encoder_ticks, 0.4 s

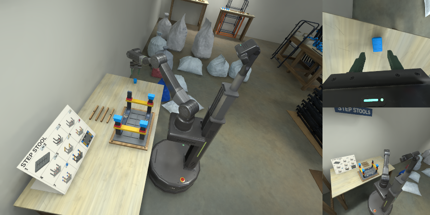R joints 39 67 32 0 81 34, 585 -504 111, 0 1 -100, -95 -30 0, 56. Torso joints 410. Base. Camera 295 918 1047, -2 -73 -68, -98 -12 16
2490,2812,2412,2052,2972,2430,56,410,0,0,2048

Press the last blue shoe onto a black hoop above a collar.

2490,2821,2423,2049,2947,2437,56,410,0,0,2048
